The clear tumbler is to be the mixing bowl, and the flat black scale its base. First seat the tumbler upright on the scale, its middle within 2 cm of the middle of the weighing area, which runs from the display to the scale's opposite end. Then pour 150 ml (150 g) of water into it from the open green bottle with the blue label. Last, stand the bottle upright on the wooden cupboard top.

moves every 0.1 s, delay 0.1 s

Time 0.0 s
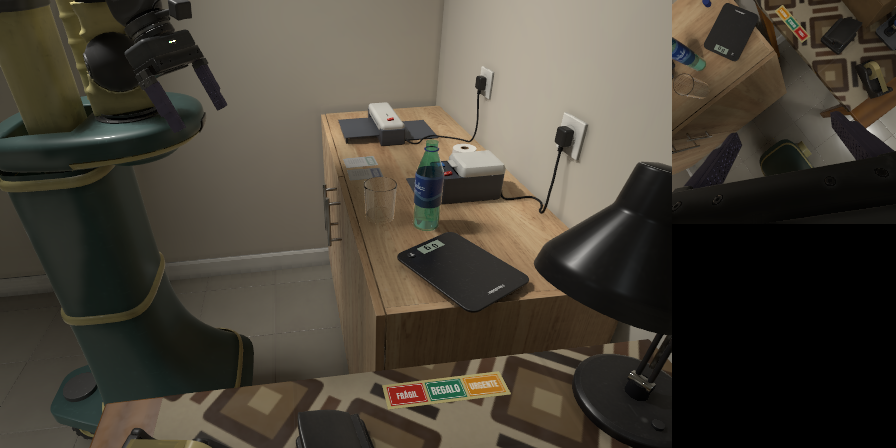C532 R444557429540590484468498405110e389448484

hold
R503502502
R507505506500499500500
R514510512500497500500
R521516519500495500500
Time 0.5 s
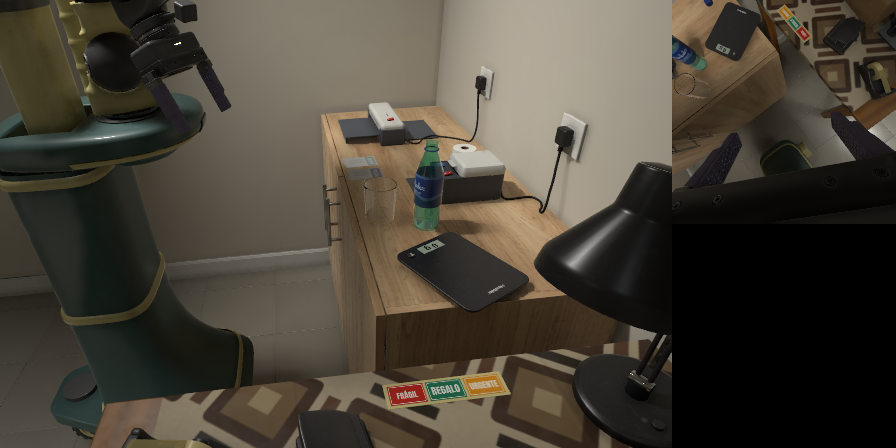C532 R446559431541590485469498405110e390448483

R528521523500494500500
R531523525500494501500
R529522524501494501500
R521515519501496500500
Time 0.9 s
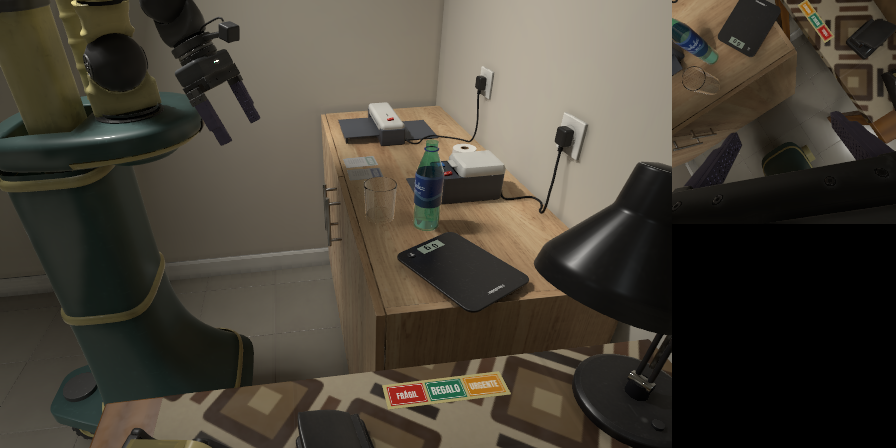C532 R458568441541591489477498403110e398450476

R513509512500497499500e508504485
R510507510e505504484
R510508509500498500500e509504490
R512508509501497500500e515504499
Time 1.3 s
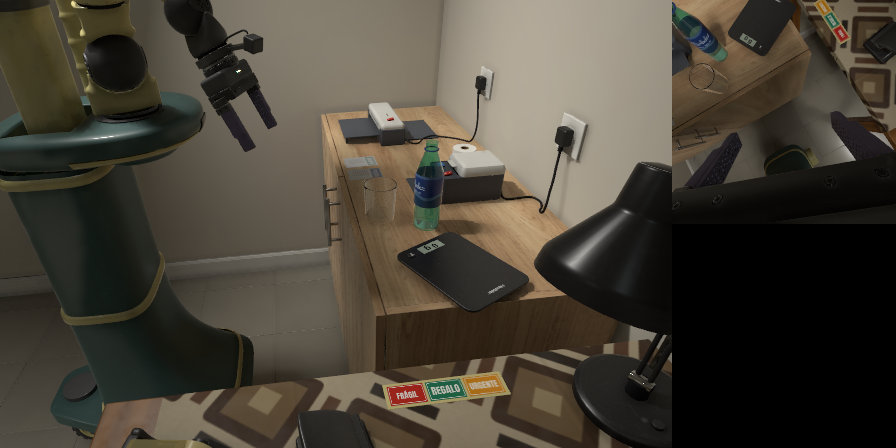C532 R464573446541591491481498402110e404452469

R512508510500497500500e519504504
R515510513500497500500e524505506
R519514515500496500500e530507507
R522516517500496500500e532509507
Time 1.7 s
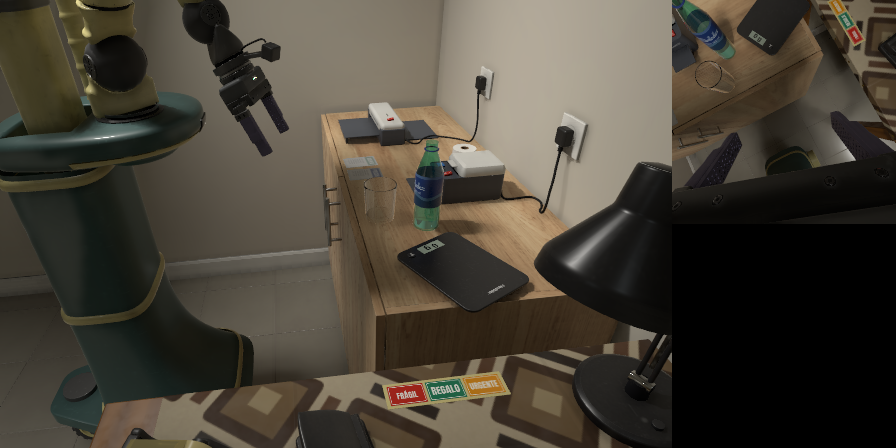C532 R470578451541591493486499401110e412454469

R524518521500495500500e534512508
R529522526500494500500e541516512
R535526530500493500500
R538528532500493501500
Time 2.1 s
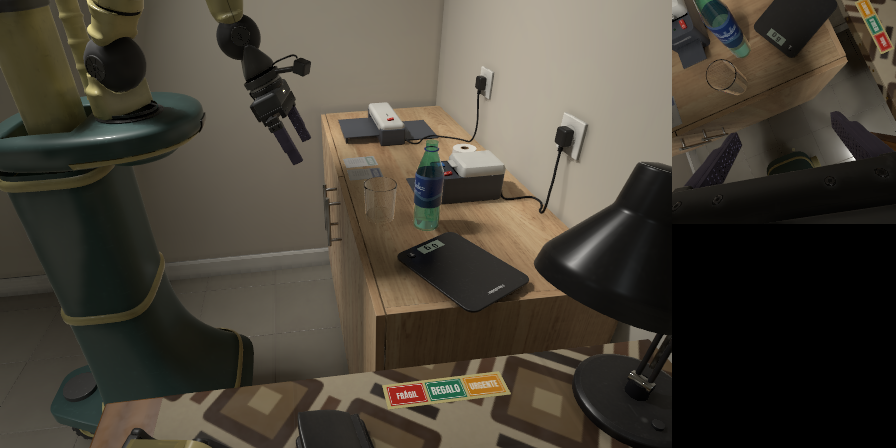C532 R482587461541591497494499400110e428460473

R537528532500493501500
R536527532500492500500e539526521
R536527532501492500500e536528521
R537528532501492500500e533529518
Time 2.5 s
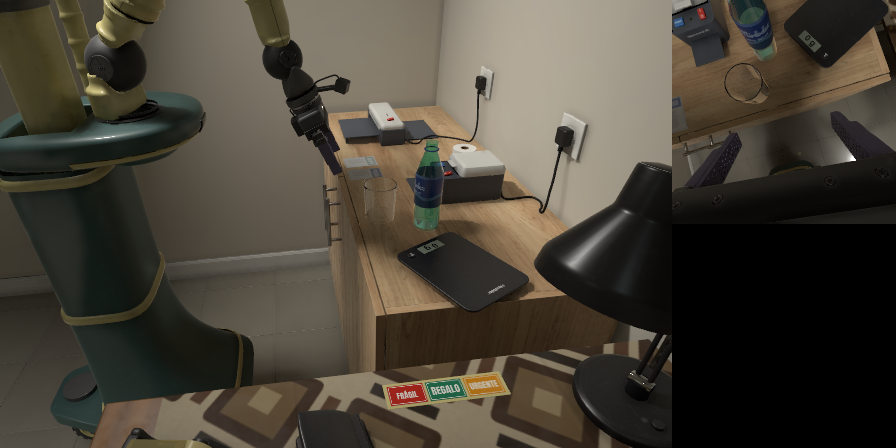C532 R499599475540591502506499400110e447470481

R536527530500493500500e529529515
R531523527500494500500e524526512
R524518522500495500500
R517513515501496500500
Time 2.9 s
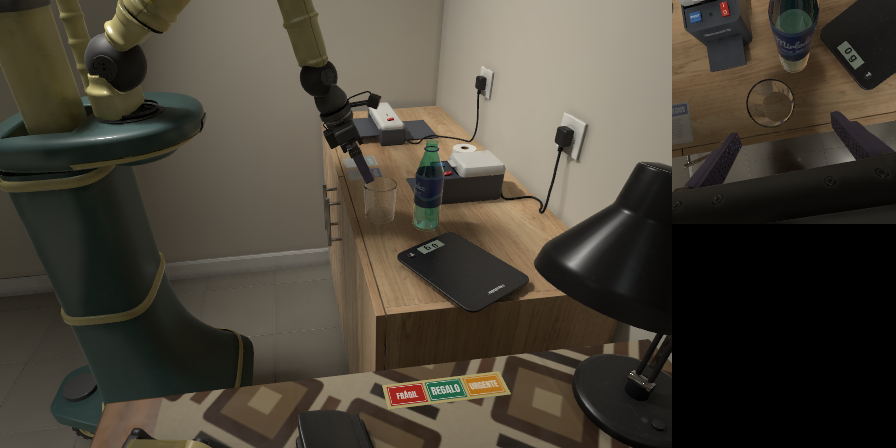C532 R514610487539592506516500401110e460483487

R510507508
R504502502
hold
hold
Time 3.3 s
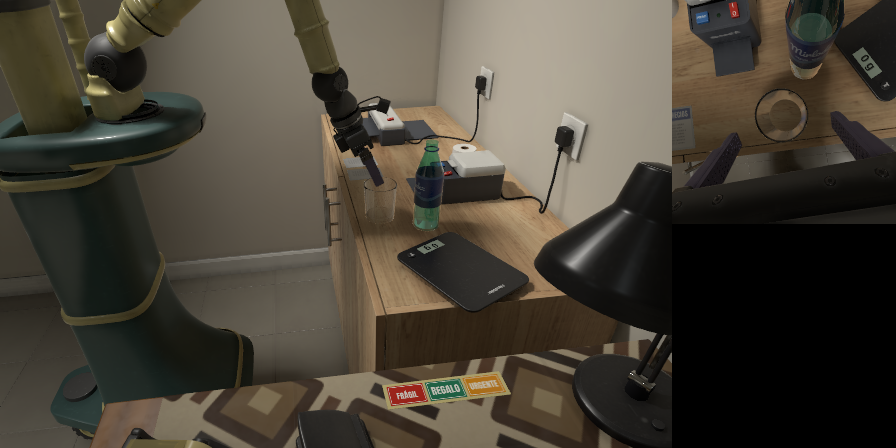C532 R517613490539592508518500402110e464487487

R500500500
R501502500
R502506501
R505513502
R508522503
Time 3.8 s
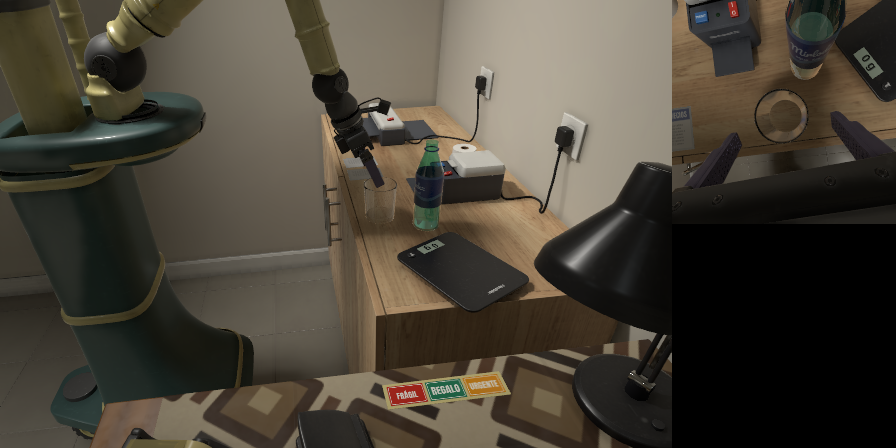C532 R518615490539592508518500402110e464488488

R511528503
R512531503
R511529504
R509524503
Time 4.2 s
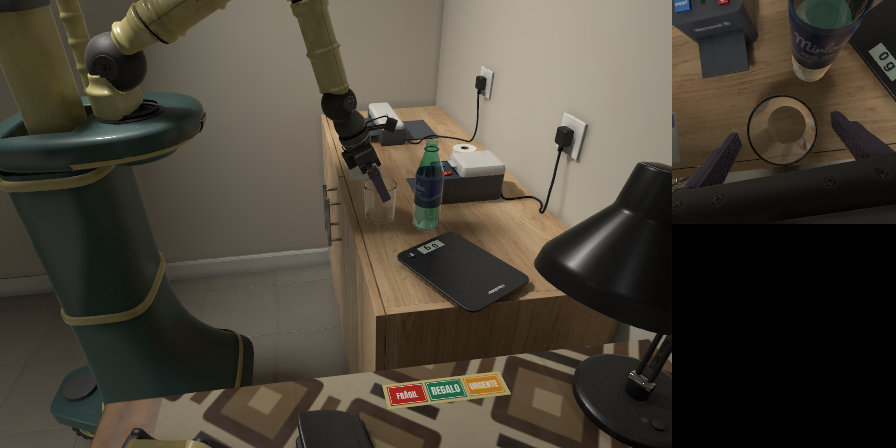C532 R522626492539592508518501402110e471499490

R507517502
R504511501
R502506500500499499494
R502503500
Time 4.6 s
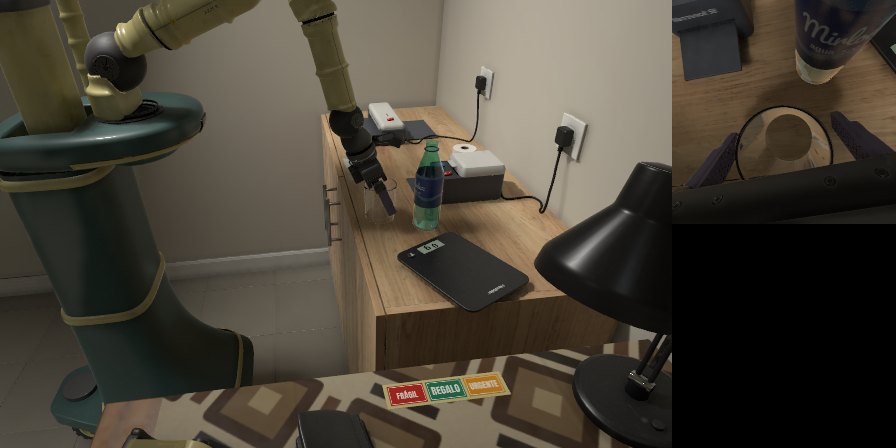C532 R525635493539592508518501402110e475507492

R501502500500500500500
R500501501500500500494
hold
R499500500500500500494
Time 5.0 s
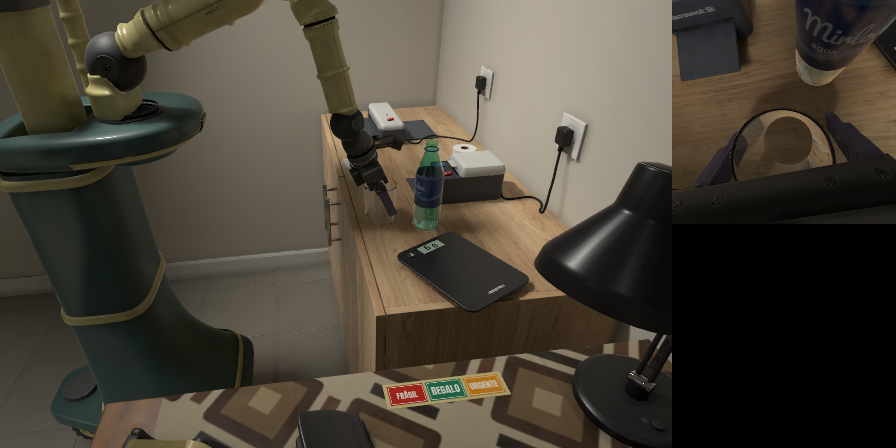C532 R526636493539592508519500402098e476508493

hold
R500500500500500500494
R500499500
R500499500500500500494
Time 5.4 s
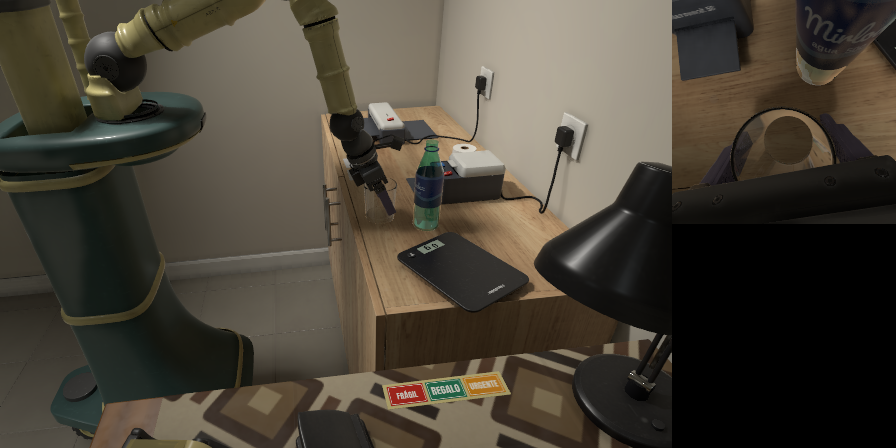C532 R526636493540592508519500402086e476509493

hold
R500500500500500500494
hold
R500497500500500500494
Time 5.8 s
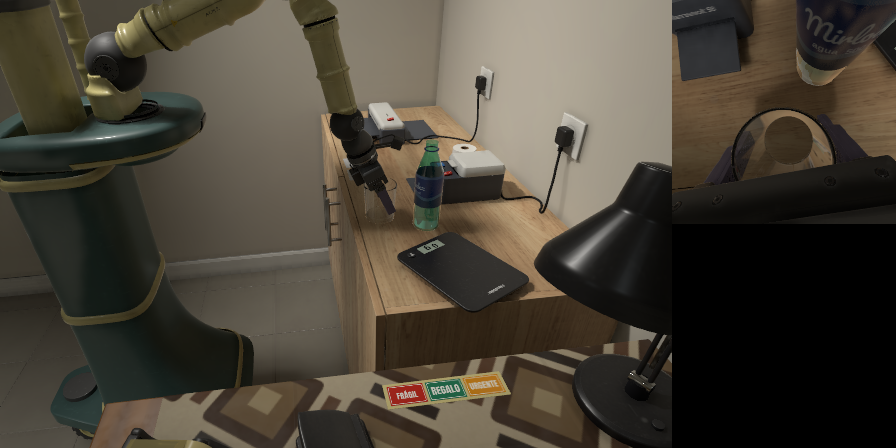C532 R526636493540592508519500402079e476508493

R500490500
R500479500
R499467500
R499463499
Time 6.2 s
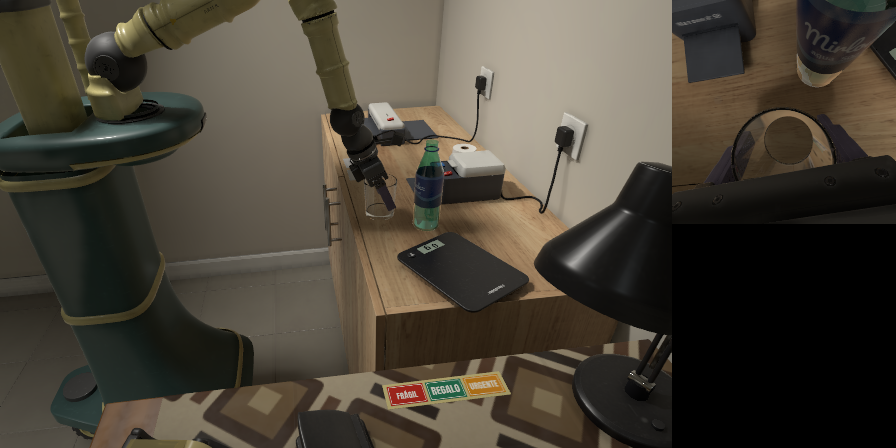C532 R526632493539592508519500402079e474505492

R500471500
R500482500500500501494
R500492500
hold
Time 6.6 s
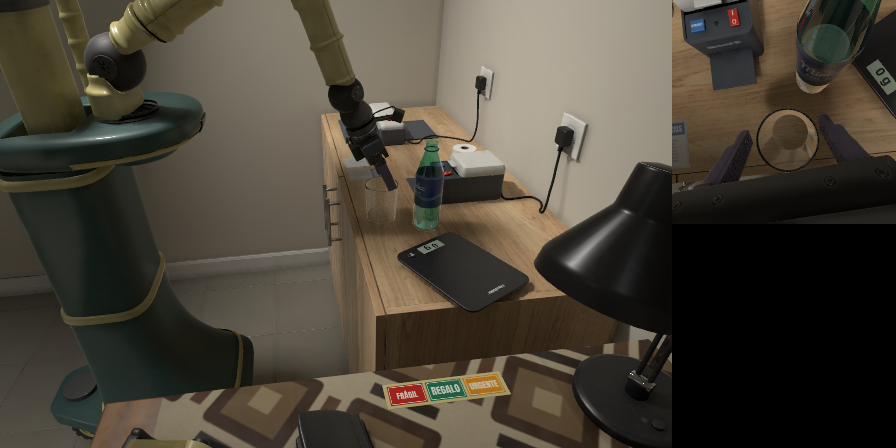C532 R526619493539592508519500402081e469495487

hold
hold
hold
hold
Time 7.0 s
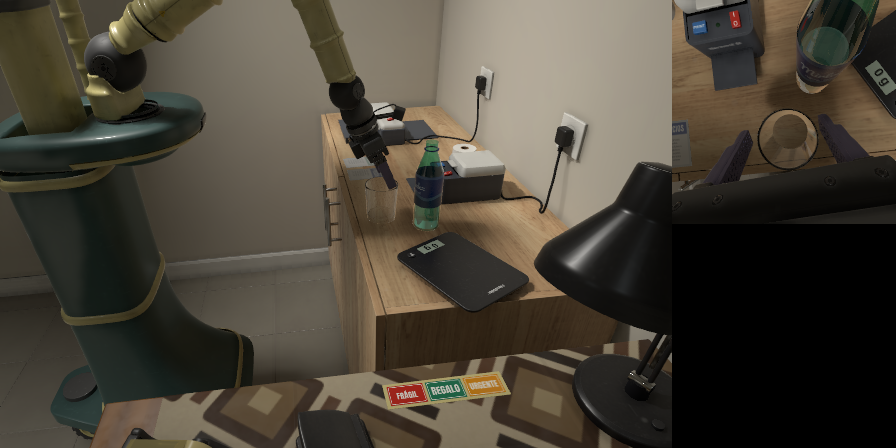C532 R526619493539592508519500402081e468494486

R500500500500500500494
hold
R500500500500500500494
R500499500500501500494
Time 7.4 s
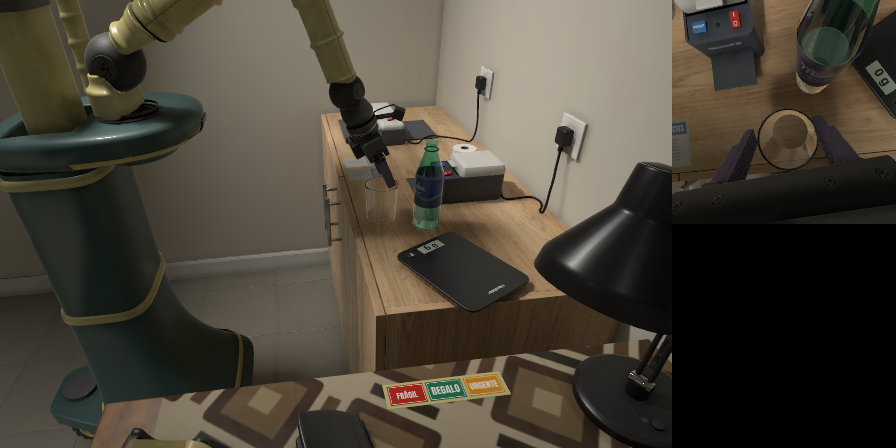C532 R526619493539592508519500402069e468494486

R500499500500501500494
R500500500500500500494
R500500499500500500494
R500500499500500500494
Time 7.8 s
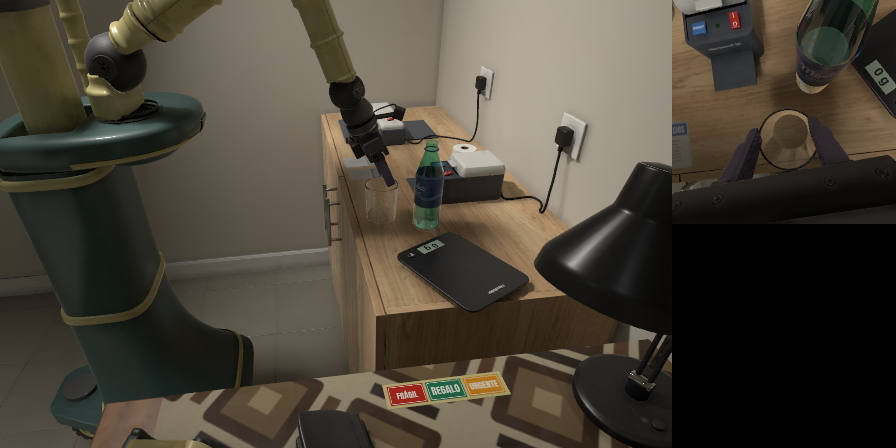C532 R526619493539592508519500402057e468494487

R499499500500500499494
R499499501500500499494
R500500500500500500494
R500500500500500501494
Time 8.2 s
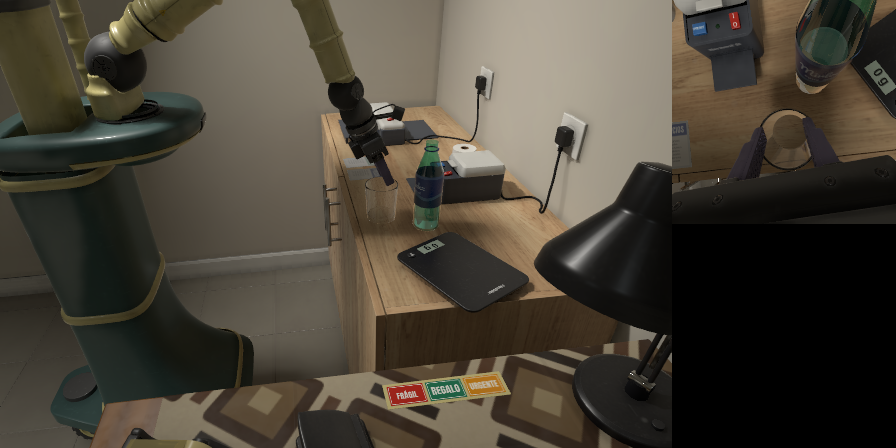C532 R526619493540591508518500402045e468494488

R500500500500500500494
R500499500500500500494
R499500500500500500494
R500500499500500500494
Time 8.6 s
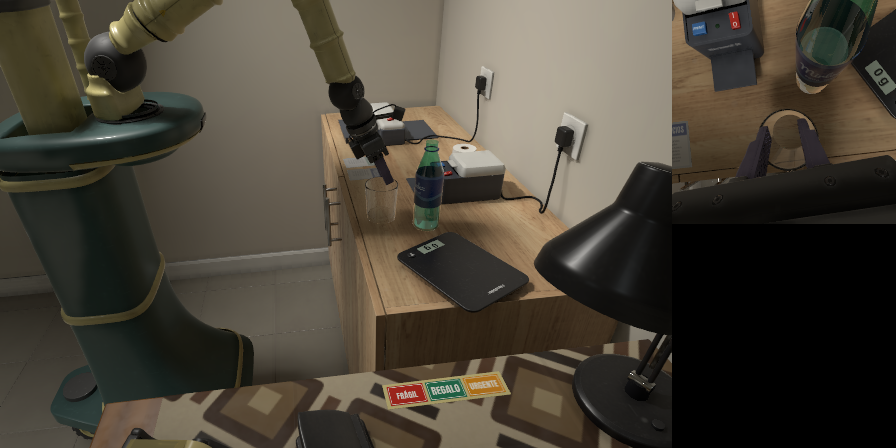C532 R526619493539592508519500402033e468494487

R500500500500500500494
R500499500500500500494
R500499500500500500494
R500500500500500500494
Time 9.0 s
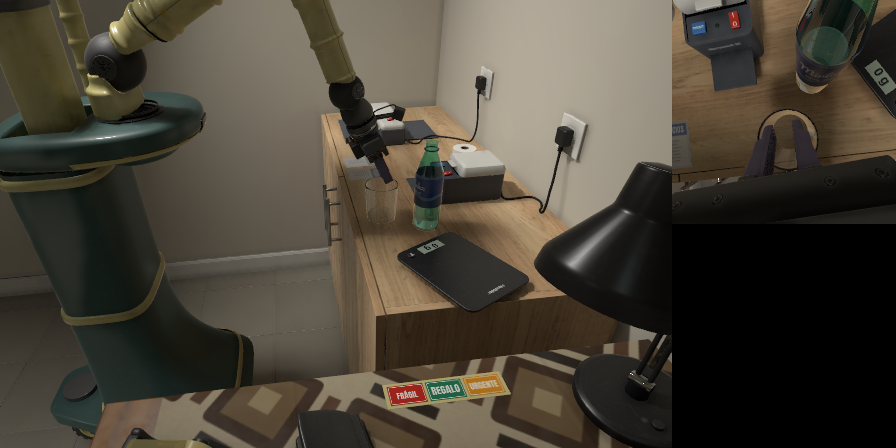C532 R526619493539592508519500402021e468494487

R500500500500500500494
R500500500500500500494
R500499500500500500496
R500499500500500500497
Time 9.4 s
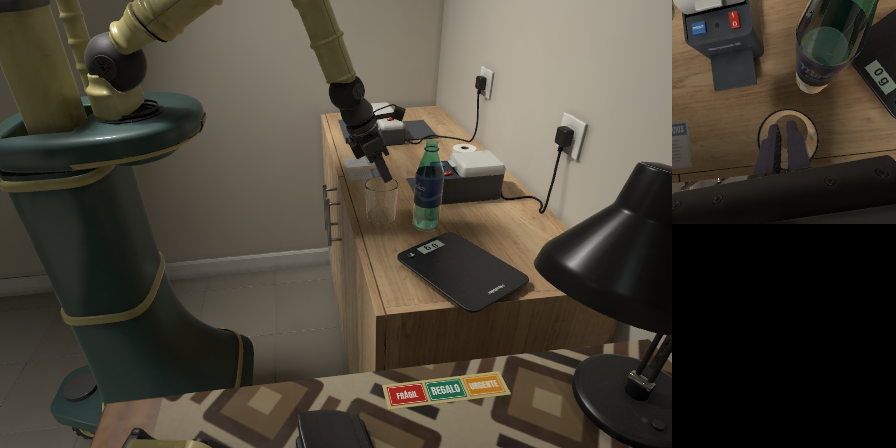C532 R526619493539592508519500402009e468494487

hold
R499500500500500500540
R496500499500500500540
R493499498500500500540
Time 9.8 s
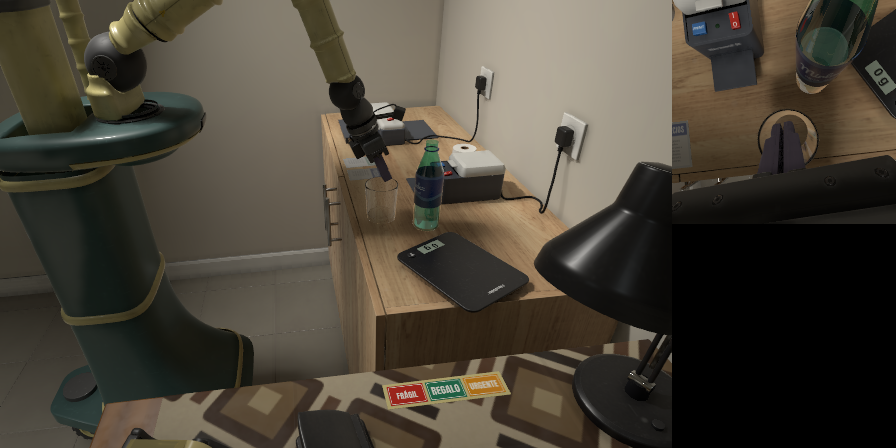C532 R526619493539592508519500402002e468494487

R489499497500500500540
R486499497500500500540
R488499498500500500540
R492499499500500500540
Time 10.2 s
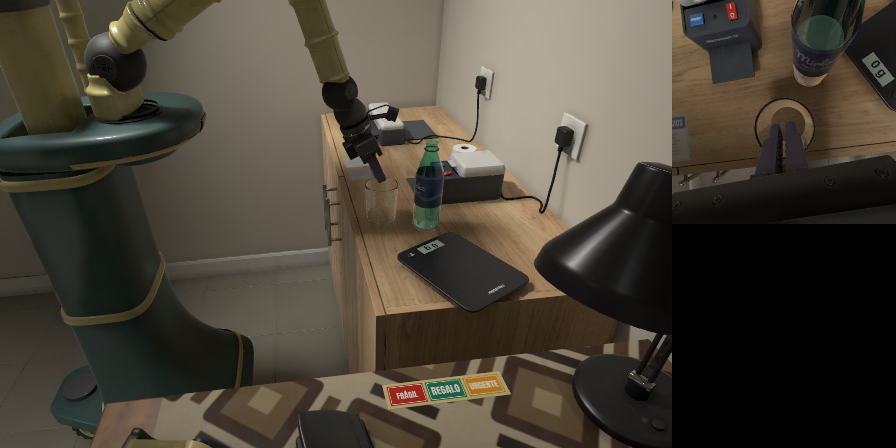C532 R522618492539592508518500402017e467493489

R496500499500500500540
R499500500500500500540
R499500500500500500530
hold
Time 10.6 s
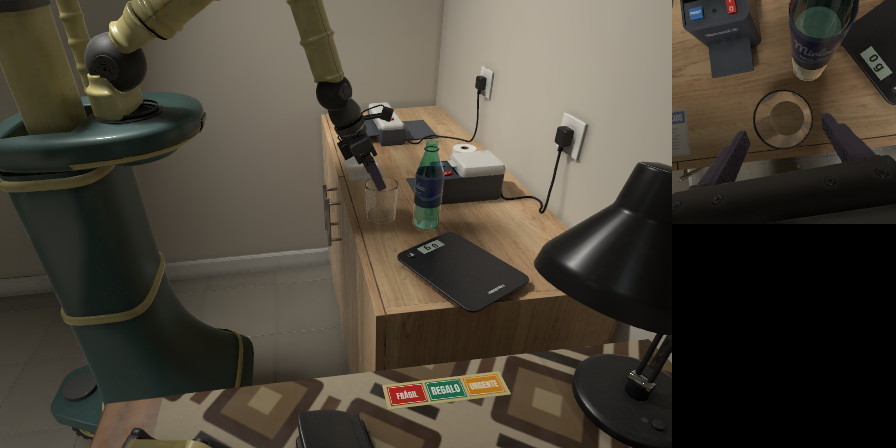C532 R520618491539592508518500402097e467492490

hold
hold
R502503500
R504508501
R507516502
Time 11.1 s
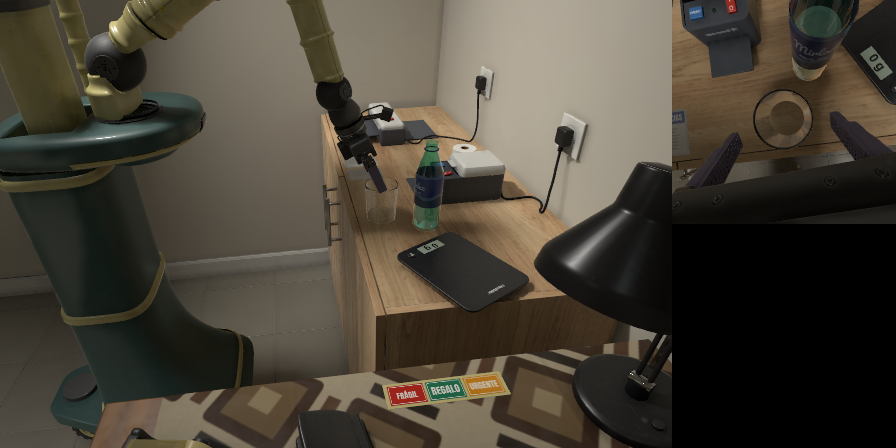C532 R520619491539592508518500402108e467492490

R509522502
R510525502e513524502
R510524502e512523501
R508519501
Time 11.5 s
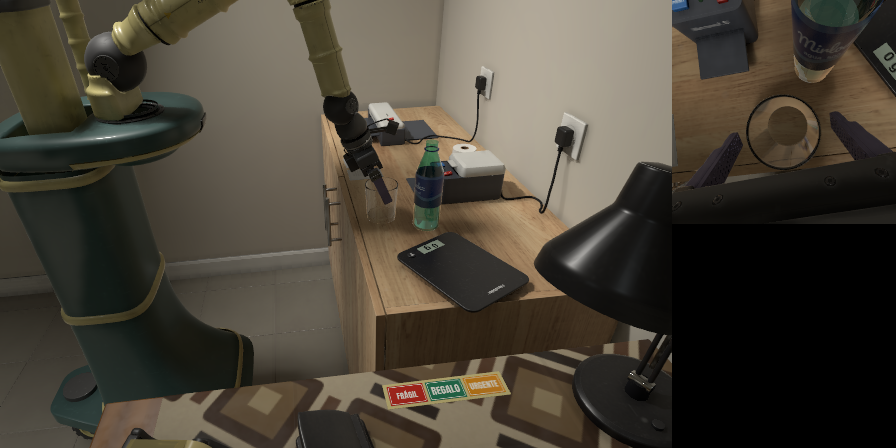C532 R523628492539592508518500402108e472501492

R506514501
R504509501
R503506500500500500494
R502503500
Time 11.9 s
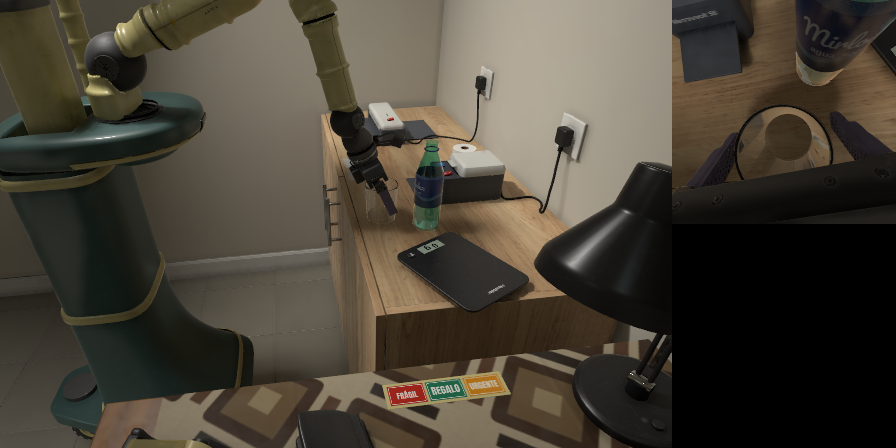C532 R526635493539592508518500402108e475507492

R501502500500500500494
hold
R500500500500500500494
hold
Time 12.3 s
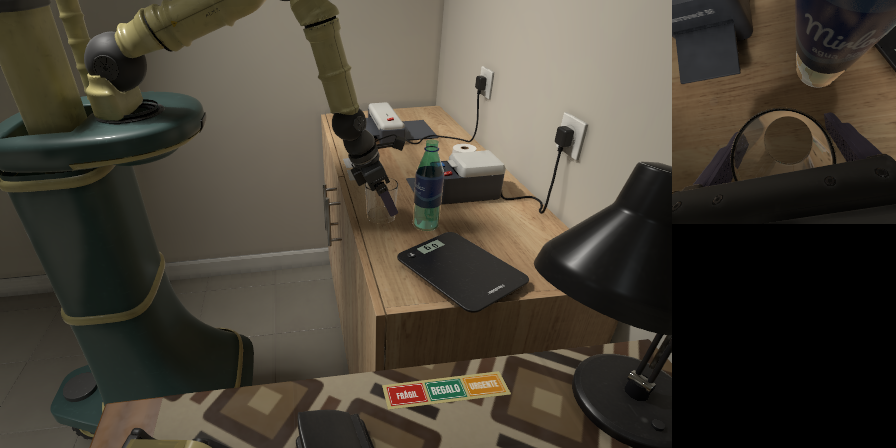C532 R527636493539592508518500402096e476509492

R500500500500500500494
hold
R499500500500500500494
hold
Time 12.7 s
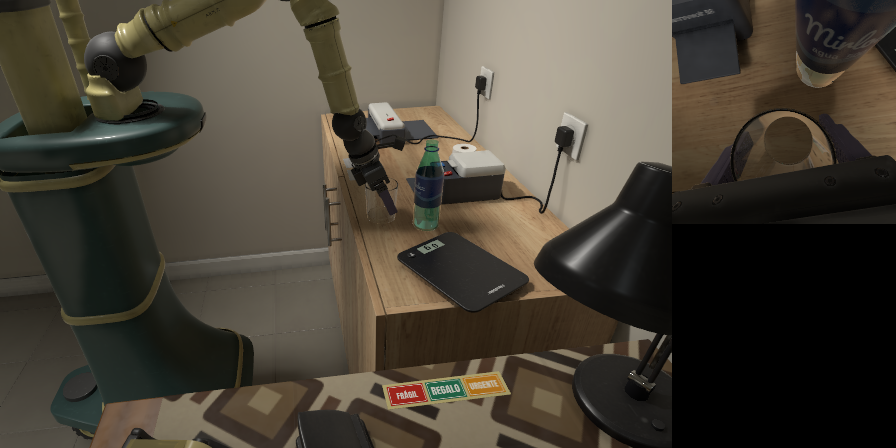C532 R527636493539592508518500402084e476509492

R499500500500500500494
R500500500
hold
hold
